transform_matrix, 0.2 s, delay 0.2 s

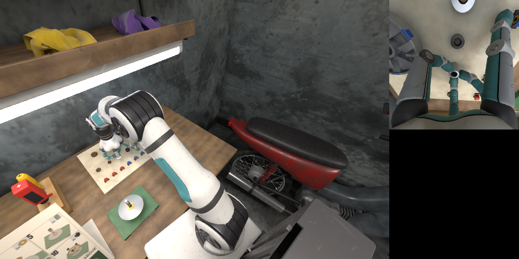R 656 167 27, 0 0 -100, -80 60 0, 16, tips 0 -16 131, 102 -33 138, 9 13 132, -10 13 131, -105 -34 136. Base. Camera 7 139 730, 56 -43 -71, -61 -79 0
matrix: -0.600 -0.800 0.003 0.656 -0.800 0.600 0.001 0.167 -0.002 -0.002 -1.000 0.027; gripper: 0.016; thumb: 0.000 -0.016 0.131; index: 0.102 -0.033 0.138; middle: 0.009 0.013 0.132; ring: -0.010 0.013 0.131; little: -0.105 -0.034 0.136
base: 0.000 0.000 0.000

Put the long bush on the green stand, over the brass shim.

matrix: -0.600 -0.800 0.003 0.656 -0.800 0.600 0.001 0.167 -0.003 -0.002 -1.000 0.031; gripper: 0.002; thumb: 0.000 -0.009 0.127; index: 0.101 -0.033 0.139; middle: 0.006 0.009 0.128; ring: -0.006 0.009 0.128; little: -0.099 -0.032 0.141
